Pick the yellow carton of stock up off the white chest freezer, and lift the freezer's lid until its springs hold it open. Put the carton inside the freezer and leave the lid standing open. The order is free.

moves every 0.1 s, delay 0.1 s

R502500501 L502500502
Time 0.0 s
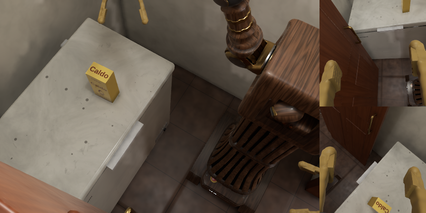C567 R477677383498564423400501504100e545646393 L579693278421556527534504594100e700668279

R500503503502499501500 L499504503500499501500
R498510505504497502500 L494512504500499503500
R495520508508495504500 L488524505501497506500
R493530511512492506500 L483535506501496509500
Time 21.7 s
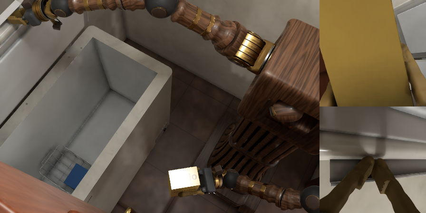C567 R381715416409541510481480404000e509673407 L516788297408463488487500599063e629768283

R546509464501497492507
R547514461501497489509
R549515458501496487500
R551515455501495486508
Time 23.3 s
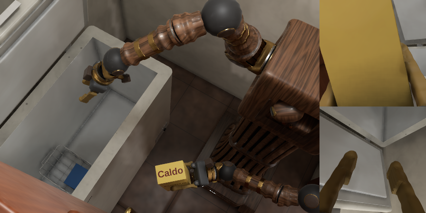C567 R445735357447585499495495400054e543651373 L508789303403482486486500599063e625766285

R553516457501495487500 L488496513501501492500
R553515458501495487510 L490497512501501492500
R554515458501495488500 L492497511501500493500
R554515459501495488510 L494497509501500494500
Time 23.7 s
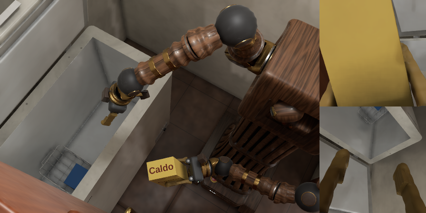C567 R462741342460592498500498400074e551651366 L503789306401492487487500599063e621763286

R555515460501495488500 L497496506
R554514460501495488508
R554514460501495488500
R554514460501495488505
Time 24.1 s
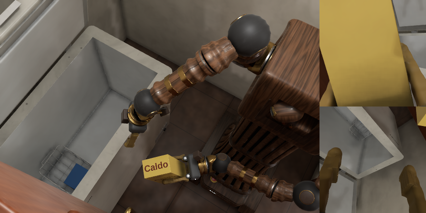C567 R480746328473596498505500400091e557652360 L501789308401497487487500599063e620762286

R552514461501495488500
R549513464501496489503
R542511469500496490500
R536509475500497492500
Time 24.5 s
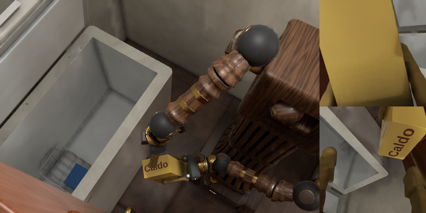C567 R497751315485599499510501401100e561654355 L501789308401497487487500599063e620762286

R526506482500497494500
R519504488500498495500
hold
hold
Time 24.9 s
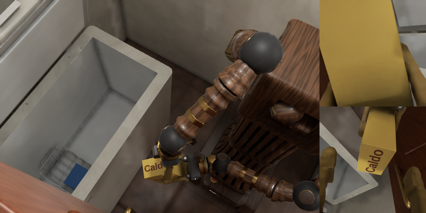C567 R505754309492600499513500401100e561655353 L501789308401497487487500599063e620762286

hold
R502498502
hold
hold
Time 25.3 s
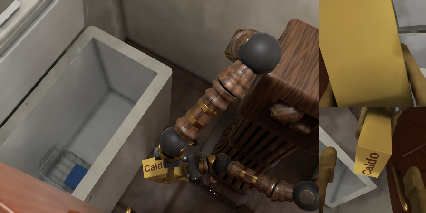C567 R506754308493600499513500401100e561655353 L501789308401497487487500599063e620762286

hold
hold
hold
hold
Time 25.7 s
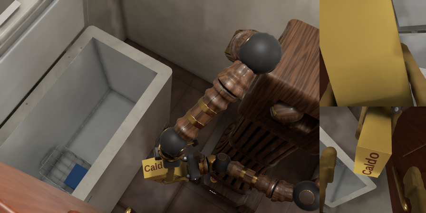C567 R506754308493600499513500401100e561655353 L501789308401497487487500599063e620762286

R502505502500500500494
R502512502500500500486
R502520502
R501523501500500500495
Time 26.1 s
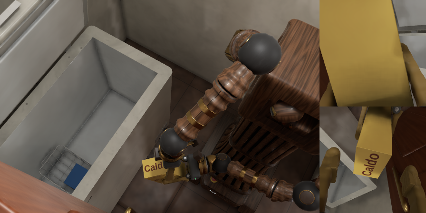C567 R506756308493600499513500401086e560656352 L501789308401497487487500599063e620762286

R501521501
R502517501
R502510502
hold
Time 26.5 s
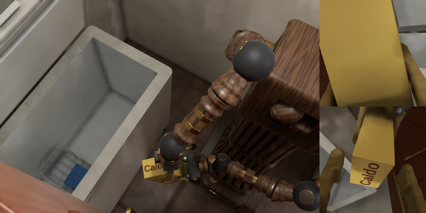C567 R505763308494600500513500401080e557659349 L501789308401497487487500599063e620762286

hold
R502499502499500500477
hold
hold
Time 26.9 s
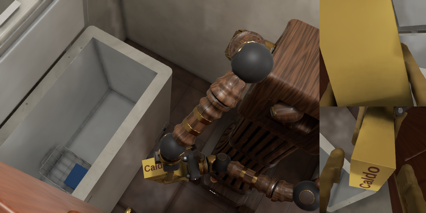C567 R506764308494600499513500401075e557659349 L501789308401497487487500599063e620762286

hold
hold
hold
R502498502500500501494
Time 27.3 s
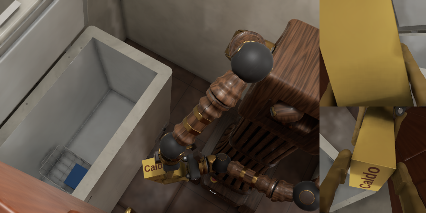C567 R506764308494600499513500401062e557659350 L501789308401497487487500599063e620762286

hold
hold
R501495502
R501492502
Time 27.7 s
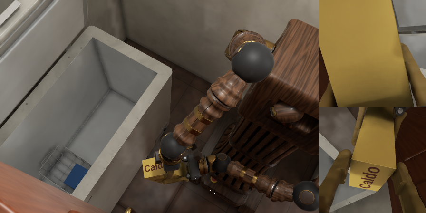C567 R506764308493600499513500401061e557659349 L501789308401496487487500599063e620762287

hold
hold
hold
L502500502500500500537
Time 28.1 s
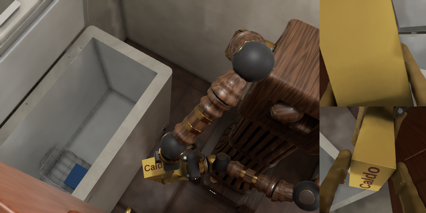C567 R506763308493600499513500401061e558658350 L501788308401496487487500599063e620762286

hold
hold
hold
hold
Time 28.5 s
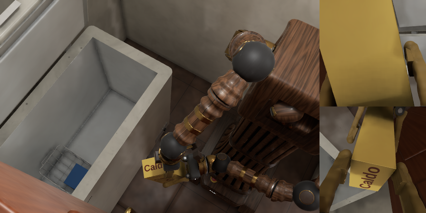C567 R505763308493600499513500401061e558658350 L501788308401496487487500599100e620762287

hold
hold
hold
L504497502
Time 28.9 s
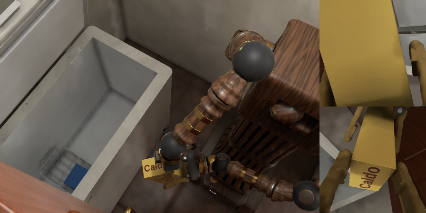C567 R505763308493600499513500401061e558658350 L501789308401496487487500599100e620762287

L511498503
L521498503
R499498507500501499500 L535500505
R495500513500502499500 L547500506500500499500e529506477
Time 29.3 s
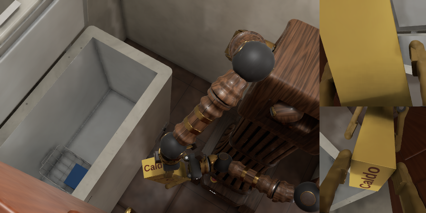C567 R505763308493600499513500401061e557658350 L505789308401497487487500599100e624763283

R490503521500503499500 L554500508500500496500
R486504528500504499500 L555498509500500492500
R483503534500504499500 L547496508501500487500
R479503540500505499500 L538495506502500483500
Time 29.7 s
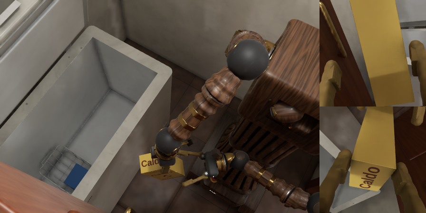C567 R501765315494600499510500400061e552658352 L522789310401503487487500599100e634762274

R474505546500506499500 L531495506502500480500
R470506551500507499500 L528495506502500479500
R468506555500507499500 L526495506502500480500
R466506558501507500500 L524495505502500481500
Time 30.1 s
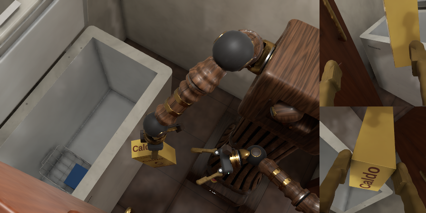C567 R492768329496600500503500400061e542658359 L532787312404525487487500599100e635752268

R466505559500507501500 L519496505502500485500
R466505560500507501500 L514497504501500489500
R466504560500507501500 L509498503
R466504560501508502500 L505498502500500497500
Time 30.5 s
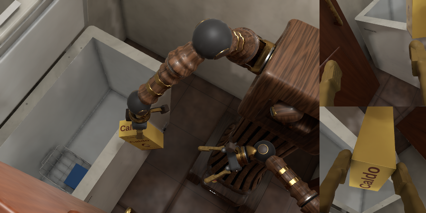C567 R480772348496600500495500400061e531659369 L538786313409541488487500599100e635744265

R466505560501508502500 L503499502
R467506560500508502500
R468508560500507502500
R468510561500507503500
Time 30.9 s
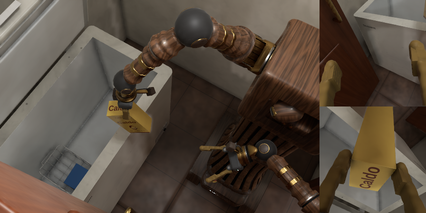C567 R468775368494600501486500401061e521662379 L539786313410542488487500599100e635744265

R470513560501507503500
R472516560501508502500
R475520559501508501500
R477524558501508501500
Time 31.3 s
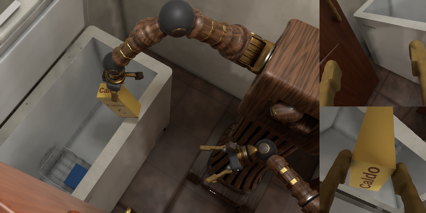C567 R457781387492600502477501403061e512669390 L539786313410542488487500599100e635744265

R480528557501508502500
R483532555501508502500
R487535553501508501500
R492539552500508500500
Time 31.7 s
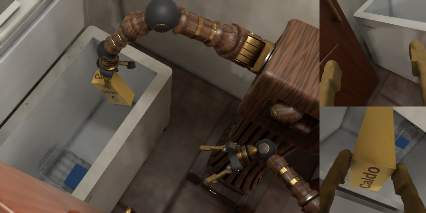C567 R450793406492600504469501405061e503681400 L539786313410542488487500599100e635744265

R497542549500507500500
R502545546500507500500
R507546543500507500500
R511547539500507500500
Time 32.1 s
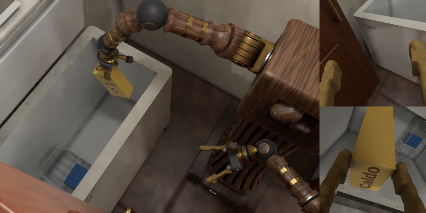C567 R448809422493600505461501408061e497695411 L539786313410542488487500599100e635744265

R515545535500506500500
R517541531500505500500
R519536526499505500500
R520531522499504500500
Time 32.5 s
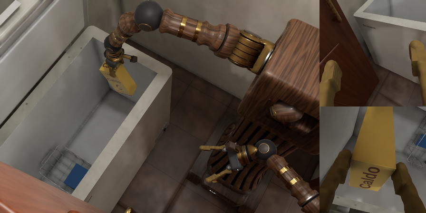C567 R452827433494600505455502411061e496709420 L539786313410542488487500599100e635744265

R519526518499504500500
R518522515
R516517512499502500500
R514512510499502500500
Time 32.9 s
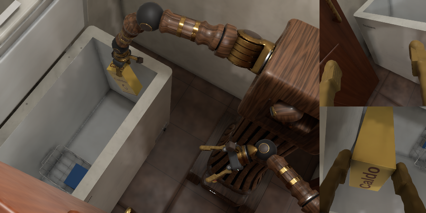C567 R458838439494600504451501413061e497717426 L539786313410542488487500599100e635744265

R511507507
R509502506
R506498503
hold
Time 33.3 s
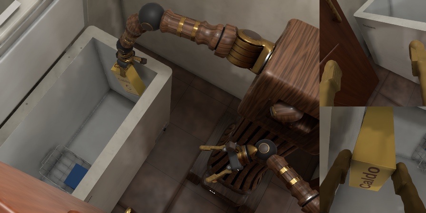C567 R461843441494600504450500414061e497721428 L539786313410542488487500599100e635744265

hold
R502493502
hold
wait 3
R501494500 L502500501
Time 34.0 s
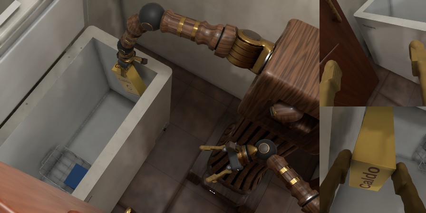C567 R461843441495600504450500414061e497721428 L539786313410542488487500599100e635744265

hold
hold
R502493502500500500500
hold
hold
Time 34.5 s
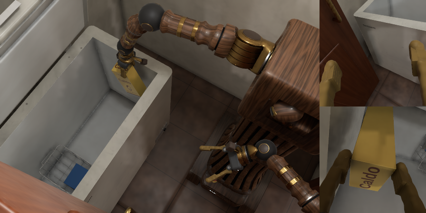C567 R461844440495600503450500414061e497721428 L539786313410542488487500599100e635744265

hold
L502500501
R501496501 L502502501
R501499501e494504486 L502506502e503504497
R502504502e494508486 L502510502e503509497
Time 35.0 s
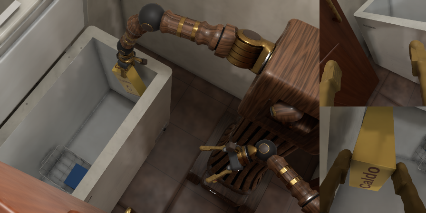C567 R461844440495600504450500414061e497722428 L539787313410542488487500599100e635744265

R502508502e495512486 L501515502e503514497
R502512502e495516487 L501518501e503517497
R501516501e495520487 L502522501e503521497
R501520502e495524487 L502526501e504525497
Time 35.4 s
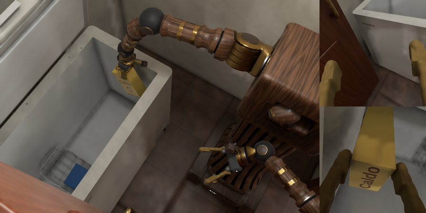C567 R461850440495600504450501414061e497728428 L539793313410542488487500599100e635751265

R501523502e495527488 L502529501e504528498
R501526502e495530489 L501532501e504530499
R502524501e496528489 L502531501e504528499
R502522501e495525489 L502528502e503525498
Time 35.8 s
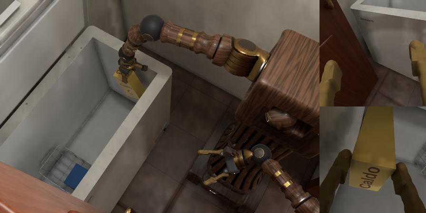C567 R461861440495600504450501414061e497738428 L539804313410542488487500599100e635761265

R502519501e495523488 L502525502e503524498
R502517501e495522488 L501523501e503523498
R502516501e495521488 L501522501e503522498
R501516501e495520488 L501522501e503521497
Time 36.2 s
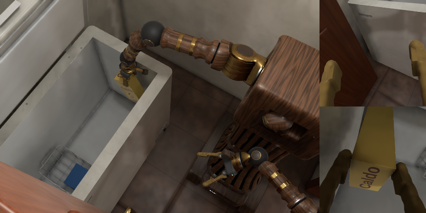C567 R461869440495600503450500414061e497747428 L539812313410542488487500599100e635769266

R501518501e495523488 L502524501e503523497
R501520501e495525488 L502526501e503525498
R501519501e495523488 L502524501e503524498
R502518502e495522488 L501523501e503523498
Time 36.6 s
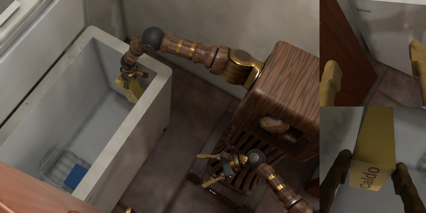C567 R461878440495600503450500414061e497755428 L539821313410542488487500599100e635777265

R502517502e495521488 L501523501e503522498
R502516502e495520488 L501522501e503521498
R501515501e495519488 L502521502e503520498
R501514501e495518489 L502520502e502520498
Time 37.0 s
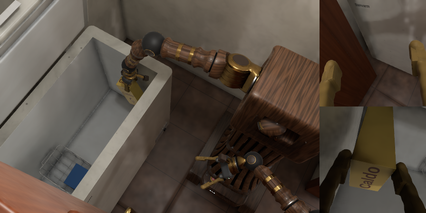C567 R461885441495600504450501414061e497763428 L539829313410542488487500599100e635785266

R501516501e495520488 L502521501e503521497
R501518501e495522489 L501523501e503523497
R501519501e495523489 L501524501e503524498
R502517501e496521489 L501523501e503523498
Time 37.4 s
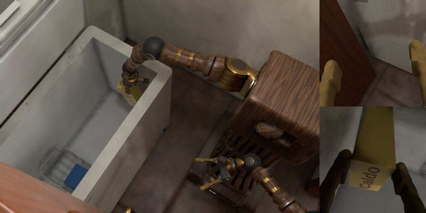C567 R461893440495600504450501414061e497771428 L539836313410542488487500599100e635793265

R502517501e496521489 L502523501e503523498
R502518501e496522489 L502523501e503523498
R501517501e495522489 L502522501e503522498
R501516501e495520489 L501521501e502521498
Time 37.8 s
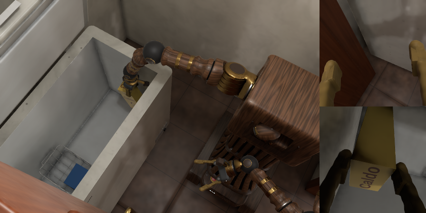C567 R461901440495600503450500414061e497779428 L539844313410542488487500599100e635801265

R501518501e496522489 L501523501e502523498
R501521501e496525489 L501526501e502525498
R501521501e496525489 L501526501e503526498
R501519501e496523489 L501525501e503525498
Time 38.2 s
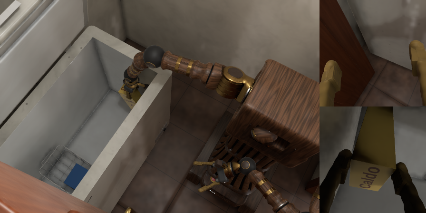C567 R461910440495600504450500414061e497787427 L539853313410542488487500599100e635809265

R502519501e496523490 L502524501e503525498
R501520501e496524490 L502526501e503525498
R501520501e496523490 L502524501e502524498
R501520501e496524490 L501525501e502525498
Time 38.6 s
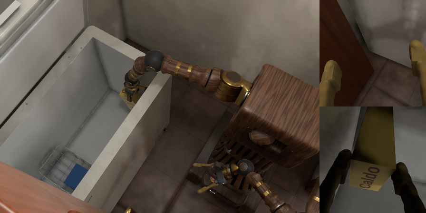C567 R461918440495600504450500414061e497796427 L539862313410542488487500599100e635818265

R501521501e496525490 L501526501e502527498
R501523500e496527490 L501528501e503529499
R501521500e496525490 L501526501e503527499
R501518501e496522490 L501523501e503524498
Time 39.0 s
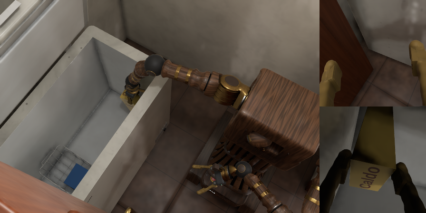C567 R461928440495600504450500414061e497805427 L539871313410542488487500599100e635827265

R501518501e496522490 L501524501e502524498
R501520501e496524490 L501526501e502526498
R501521501e496525490 L501526501e502527498
R501519501e496523490 L501523501e502525498
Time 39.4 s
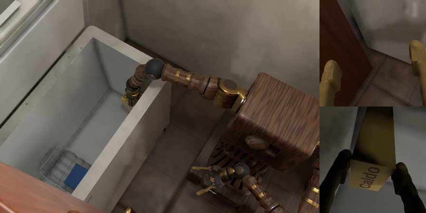C567 R461936441495600504450501414061e497814427 L539879313410542488487500599100e635836265

R501515500e496519489 L502519501e502522497
R501511500e496518490 L502516501e502517498
R501507501e496511490 L502512501e502513498
R501502501 L501507501e502508499
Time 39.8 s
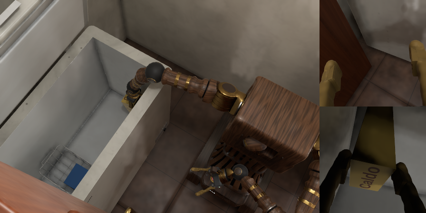C567 R461942440495600503450500414061e497820427 L539885313410542488487500599100e635842265

L501504501
hold
hold
hold
hold
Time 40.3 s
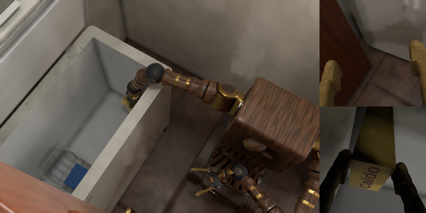C567 R461943440495600504450500414061e497821427 L539886313410542488487500599100e635843265

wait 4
R502497501
R502500502499500500500
R503503503
R504503503499501499500
R504503503
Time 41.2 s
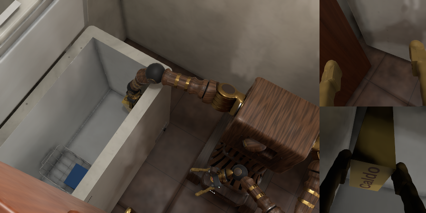C567 R462945441495600503450500414061e497823428 L539886313410542488487500599100e635843265

R503502502
hold
hold
hold
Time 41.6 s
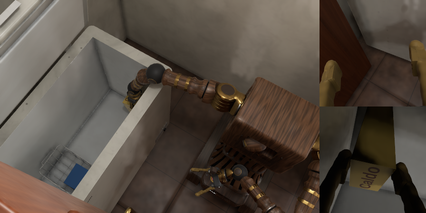C567 R463948441496600503449500414061e498825429 L539886313410542488487500599100e635843265

R501495501
hold
hold
R501498501500500500517
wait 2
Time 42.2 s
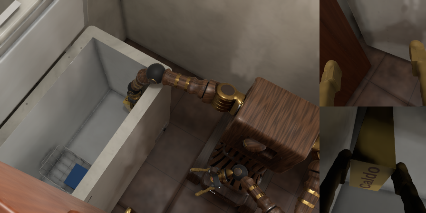C567 R462948441496600503449500414072e498826429 L539886313410542488487500599100e635843265

hold
hold
hold
R502494500
